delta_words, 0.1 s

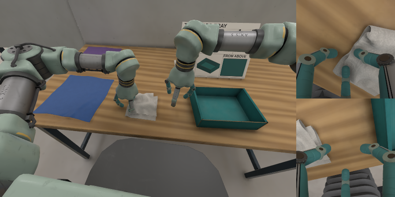R 121 377 338, 0 100 0, 60 0 -80, 66, tips 0 -41 147, 35 20 146, -36 21 147. L -100 458 354, -10 99 1, 54 5 84, 38, tips 0 27 147, 23 -14 146, -24 -13 147. Base. Head 9 49. Camera 1277, 0 75 66, 100 0 0

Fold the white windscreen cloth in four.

R open 1t500500500i500500500m500500500 L left 3 down 2 near 13 ccw 1 open 2t500501500i500500500m498498501 B500500500 E501500
